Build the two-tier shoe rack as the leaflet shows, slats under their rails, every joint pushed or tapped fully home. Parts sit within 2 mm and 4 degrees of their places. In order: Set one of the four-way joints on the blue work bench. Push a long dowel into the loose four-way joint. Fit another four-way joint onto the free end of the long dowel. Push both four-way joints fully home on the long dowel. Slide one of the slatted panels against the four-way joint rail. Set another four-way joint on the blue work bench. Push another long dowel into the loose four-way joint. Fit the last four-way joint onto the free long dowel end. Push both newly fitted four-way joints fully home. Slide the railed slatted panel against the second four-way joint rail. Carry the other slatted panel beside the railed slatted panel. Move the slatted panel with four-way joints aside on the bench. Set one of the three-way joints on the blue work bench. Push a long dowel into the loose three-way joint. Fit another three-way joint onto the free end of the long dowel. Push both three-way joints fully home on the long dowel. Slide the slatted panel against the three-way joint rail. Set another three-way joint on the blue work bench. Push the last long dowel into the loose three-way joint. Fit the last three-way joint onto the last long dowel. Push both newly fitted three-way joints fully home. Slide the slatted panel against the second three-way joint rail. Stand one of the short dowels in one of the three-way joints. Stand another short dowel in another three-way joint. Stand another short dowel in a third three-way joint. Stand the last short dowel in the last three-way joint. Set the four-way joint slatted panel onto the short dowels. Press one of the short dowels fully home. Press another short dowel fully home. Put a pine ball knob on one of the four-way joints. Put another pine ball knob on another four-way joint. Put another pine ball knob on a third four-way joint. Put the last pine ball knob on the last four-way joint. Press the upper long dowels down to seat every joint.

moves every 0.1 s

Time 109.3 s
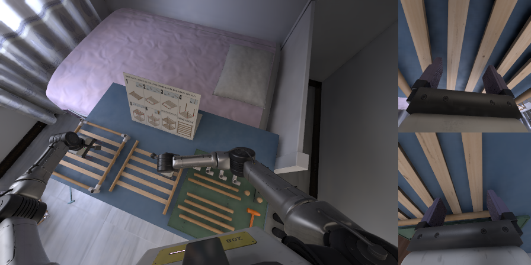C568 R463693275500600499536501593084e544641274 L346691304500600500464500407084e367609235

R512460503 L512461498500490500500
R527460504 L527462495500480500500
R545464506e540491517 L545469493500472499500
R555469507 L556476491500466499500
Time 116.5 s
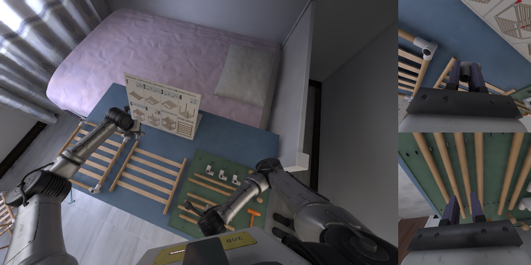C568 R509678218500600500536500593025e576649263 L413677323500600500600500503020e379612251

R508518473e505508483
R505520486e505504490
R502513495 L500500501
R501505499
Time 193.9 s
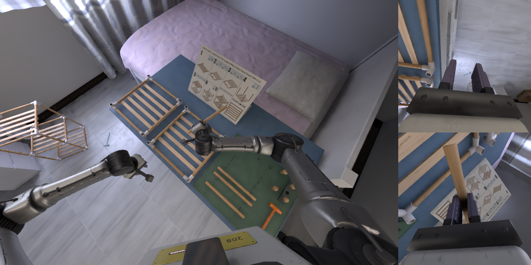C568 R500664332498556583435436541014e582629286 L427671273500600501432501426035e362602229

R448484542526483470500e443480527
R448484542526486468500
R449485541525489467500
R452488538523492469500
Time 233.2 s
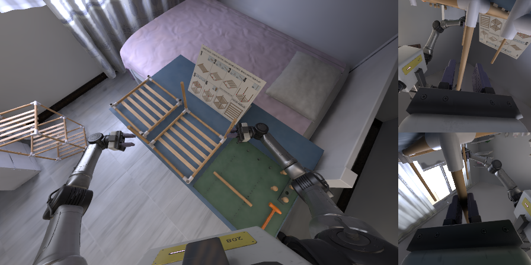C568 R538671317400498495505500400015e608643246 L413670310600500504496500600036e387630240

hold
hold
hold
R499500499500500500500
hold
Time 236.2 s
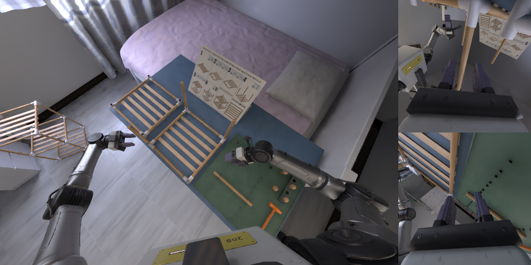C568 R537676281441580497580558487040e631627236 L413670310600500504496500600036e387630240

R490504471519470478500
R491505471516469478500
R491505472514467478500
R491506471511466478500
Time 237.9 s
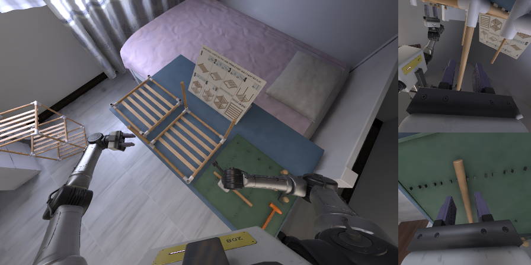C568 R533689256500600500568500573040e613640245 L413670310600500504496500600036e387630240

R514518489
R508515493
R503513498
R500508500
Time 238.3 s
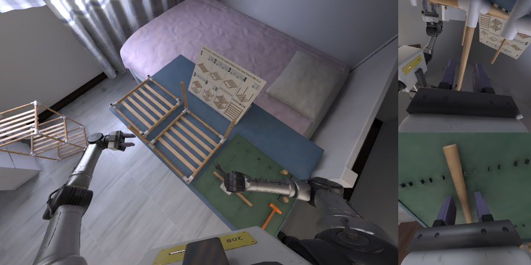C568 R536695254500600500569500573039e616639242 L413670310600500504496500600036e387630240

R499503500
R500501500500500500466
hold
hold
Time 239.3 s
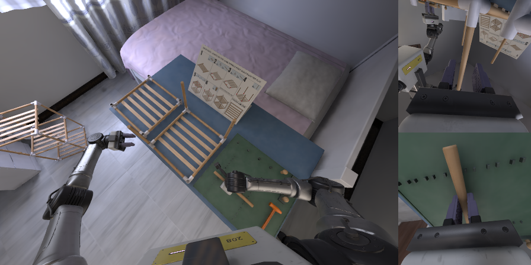C568 R536690254499600499569501572014e617639242 L413670310600500504496500600036e387630240

R489468498487516509500
R484472497480523512500
R481477497475526513500e502499498
R479480498472527511500
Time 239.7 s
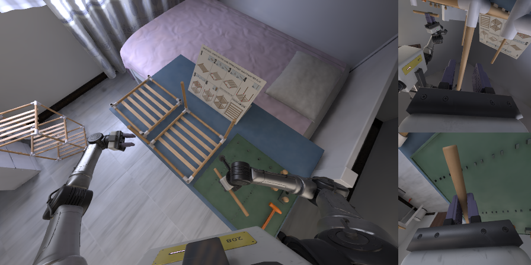C568 R529678253479595477585530544014e618638242 L413670310600500504496500600036e387630240

R478481498471526510500
R477481497469524508500
R477481497466523506500
R476481499465521504500
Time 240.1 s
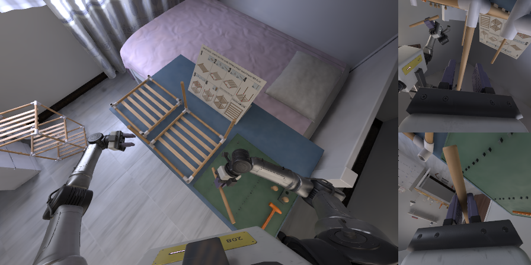C568 R520669252454573450587549493014e614641240 L413670310600500504496500600036e387630240

R476481499464518503500
R477480499463516501500
R477480499462513500500
R477481500461510499500
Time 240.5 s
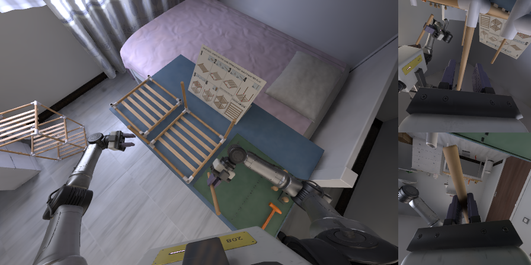C568 R510661252438538432578534448014e606647238 L413670310600500504496500600036e387630240

R478483500461508498500
R481491500466505498500
R486500500474502499500
R492503500486501500500
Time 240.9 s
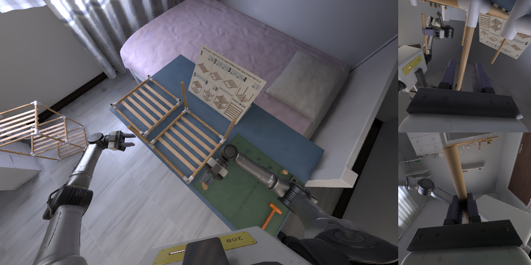C568 R502657252432503426574503432014e597652236 L413670310600500504496500600036e387630240

hold
hold
hold
hold
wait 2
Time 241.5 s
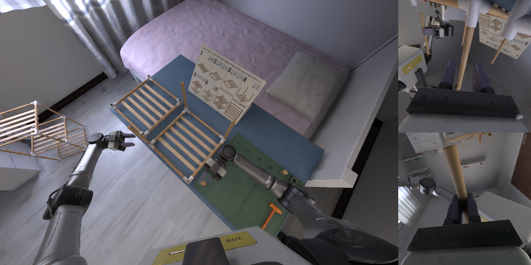C568 R501657252432500427573500432014e596653236 L413670310600500504496500600036e387630240

R489503506495500504500
R477505511490500508500
R470505513488499510500
R472506513489500510500
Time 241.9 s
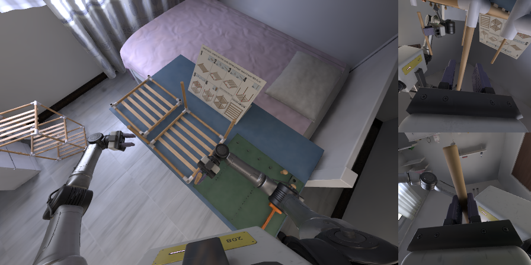C568 R493659256433485427574500432014e586656237 L413670310600500504496500600036e387630240

R479511510491500508500
R486515507493500506500
R493513504496500503500
R498509501
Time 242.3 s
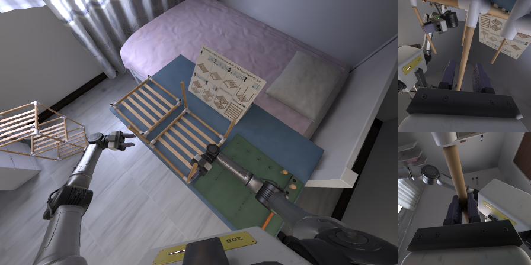C568 R487664260435471430574500433014e575658239 L413670310600500504496500600036e387630240

R502504501500500500500
R503502503
R500501501503500497500
R497501497507500494500
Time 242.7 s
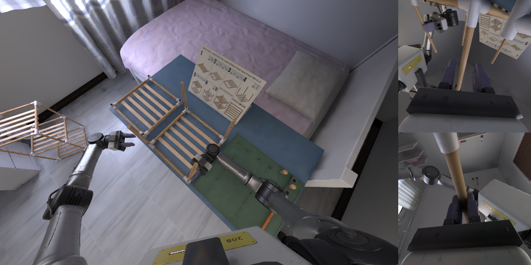C568 R487665260435473429574500432014e575658239 L413670310600500504496500600036e387630240

R496501494508500493500
R495501494507501494500
R495501495507500494500
R495502494507500494500
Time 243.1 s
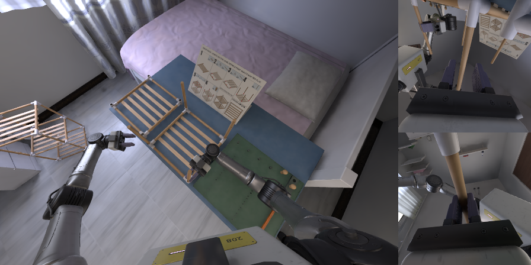C568 R485666258433487427574500432014e578657240 L413670310600500504496500600036e387630240

R495502495508500493500
R496502495507500494500
R498501497504500496500
R499500499
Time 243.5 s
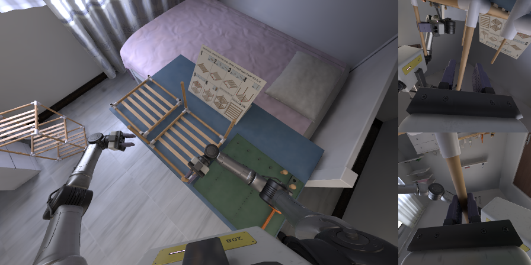C568 R483667256432500426574500432014e579657241 L413670310600500504496500600036e387630240

hold
hold
R500503500
R500506499
R500509499501500500500
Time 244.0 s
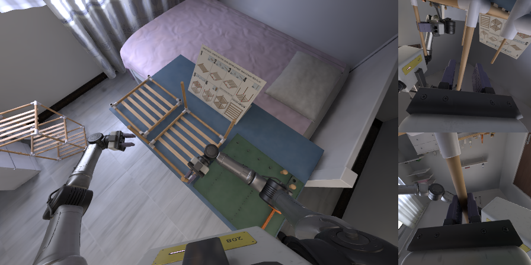C568 R483667256432499426574499432014e579657241 L413670310600500504496500600036e387630240

R500511499
R500510499
hold
hold
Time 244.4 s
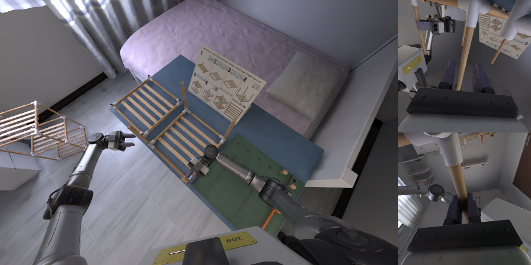C568 R483669256432499426574500432014e578657241 L413670310600500504496500600036e387630240

hold
R500508499
R500511499
R500513499
R500513499
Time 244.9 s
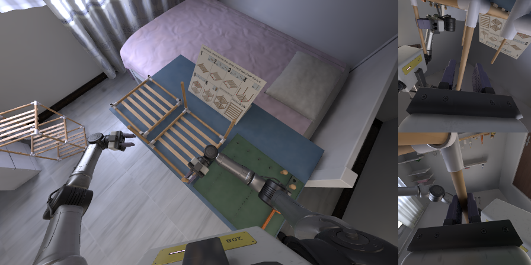C568 R483671256432499426574500432014e578657241 L413670310600500504496500600036e387630240

R500512499
hold
R501509500
hold
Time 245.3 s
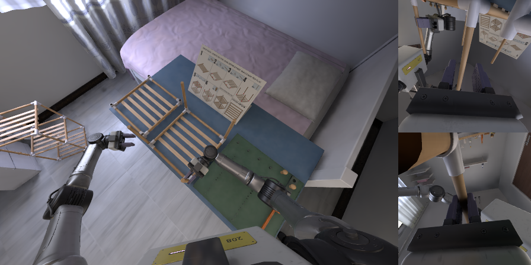C568 R483672256433498426574500432014e577657241 L413670310600500504496500600036e387630240

R500500500500500500500
hold
hold
hold
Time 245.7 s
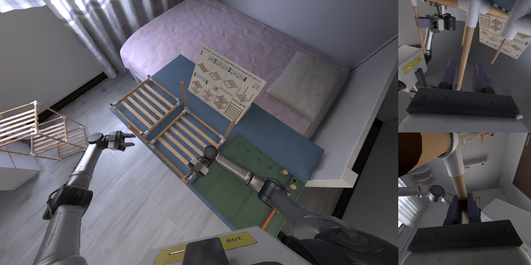C568 R483671256432498426574500432014e578657241 L413670310600500504496500600036e387630240

R500500500500500500522
R500503500501500499500
R501507500
R501508500501500498500
hold
R500502500
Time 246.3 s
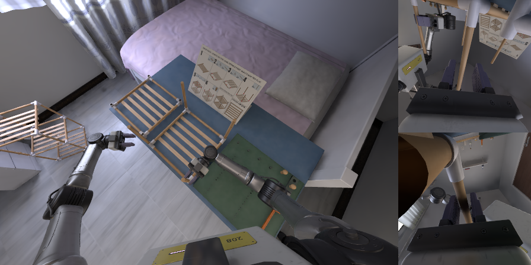C568 R483674256433500426574499433029e578657241 L413670310600500504496500600036e387630240

hold
hold
hold
hold
R505498506 L501502486499500510500
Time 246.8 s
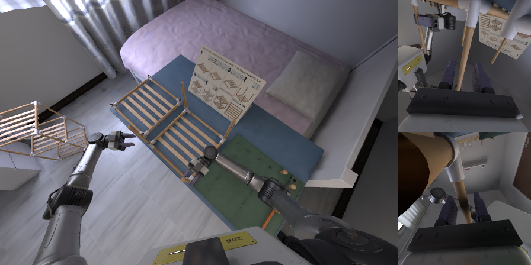C568 R483674256433500426574500433036e578657241 L413670310600500504496500600036e387630240

R511496513 L503504472498500520500
R514495516 L502506462498500525500
R519493521 L503506457498500530500
R523491526 L503506453498500534500
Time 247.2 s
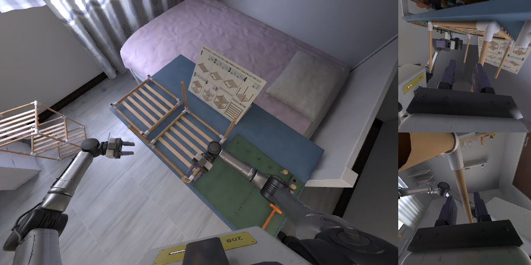C568 R489671263432500426574499432036e581655245 L414672296594535503496501600036e371623220

R515494518 L503506450498500535500
L502506449498500535500
R499500499 L500505448498500535500
L500504449497500535500
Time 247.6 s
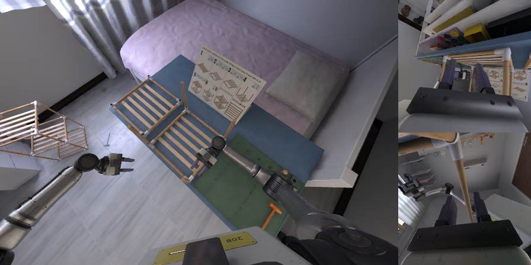C568 R493670267433500426574499433036e583654247 L414675275564577502496500600036e358604205

L501503449497501535500
L501502450498501535500
L499502451498500535500
L498501457498500532500
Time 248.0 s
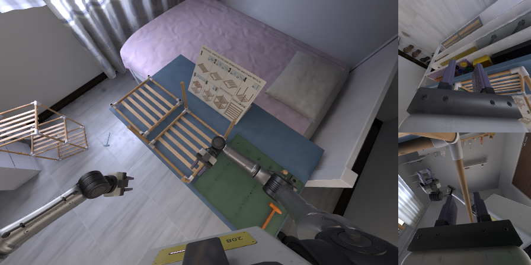C568 R493670267433500426574500433036e583654247 L414676253517599500497501600036e355595199

L499500475499500519500
L499500493500500507500
hold
hold
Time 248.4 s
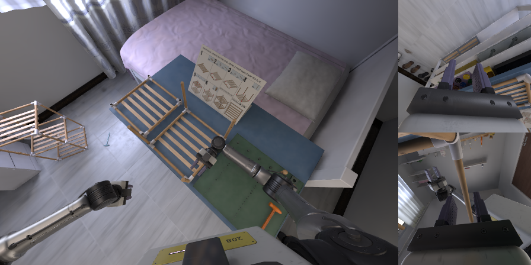C568 R493670267433500426574500433036e583654247 L413675246500600500496500600036e356597198

hold
hold
B500500497
L500500500 B499501488
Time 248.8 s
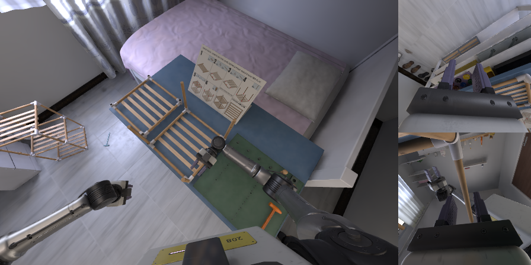C568 R493670267433500426574500433036e583654247 L413675247500600500496500600036e356597199

B499502477
B498503465
B497504454
B496505444
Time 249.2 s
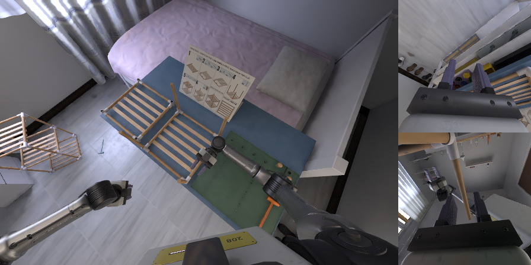C568 R493670267433500426574500433036e583654247 L413675247500600500497500600036e356597199

B495505437
B494505430
B494505425
B493506422
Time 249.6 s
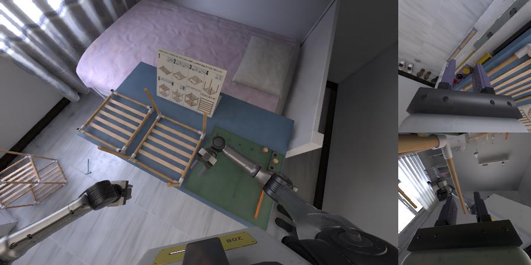C568 R493670267433500426574499433036e583654247 L413676246500600500497500600036e356597199

B492505421
B492504421
B493504424
B493504428
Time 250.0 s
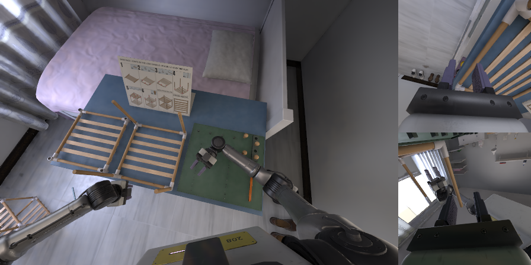C568 R493670267432500426574499432036e583654247 L413676246500600499497501600036e355597199

B493503435
B494502442
B495501451
B496500461
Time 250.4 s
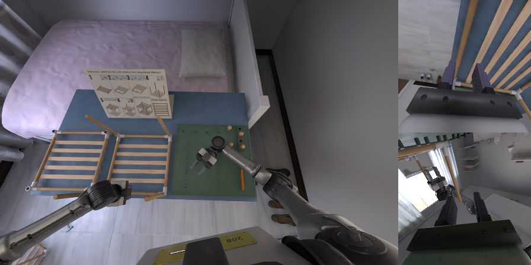C568 R493670267432500426574499432036e583654247 L413676246500600499497501600036e356597199

B497500473
B499501485
hold
hold
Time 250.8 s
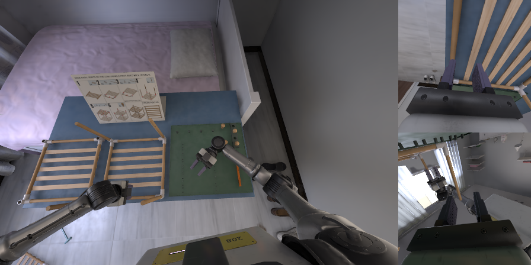C568 R493670267432500426574500432036e583654247 L413675246500600500497500600036e356597199

hold
hold
hold
hold
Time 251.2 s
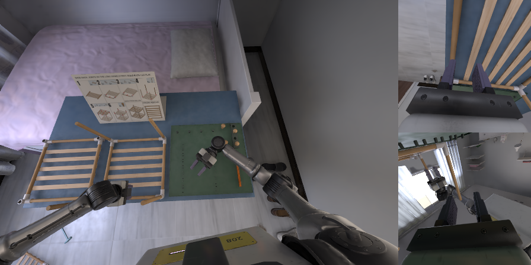C568 R493670267433500426574500433036e583654247 L413675246500600500497500600036e356597199

hold
L486499518500500500540
L469498535500500500540
L457496544500500500540
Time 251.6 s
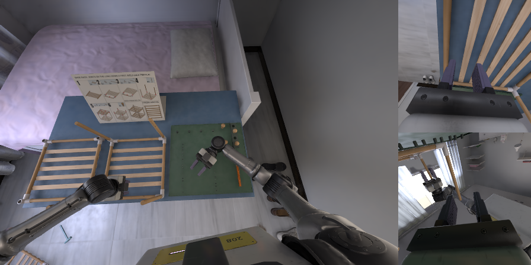C568 R493670267433500426574499433036e583654247 L407675254500600499497500600036e355596200

L453496542500500500540
L448497535500500500540
L443497528
L439496523
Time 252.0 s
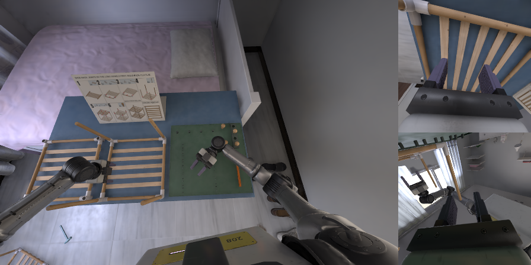C568 R493670267433500426574499433036e583654247 L385674270500600499497501600070e354593203

L439496519
L438496516
L438496514
L437496510
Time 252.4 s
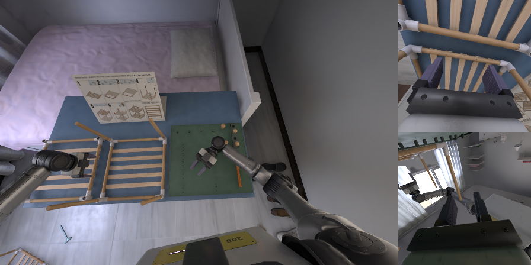C568 R493670267433500426574500433036e583654247 L359672278500600499497501600083e354591204

L436497506
L437497498501501501500
L439497490
L445499484
